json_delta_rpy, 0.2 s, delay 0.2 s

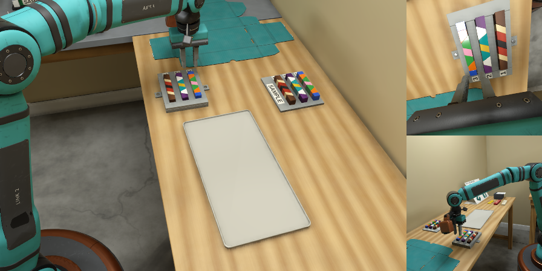R 755 224 72, 0 0 -100, -92 40 0, 26. Camera 215 -580 758, 41 55 -73, 80 -60 0

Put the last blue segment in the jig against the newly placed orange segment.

{"arm": {"position": {"x": -15.9, "y": -9.6, "z": 28.5}, "grip": 0.61}}
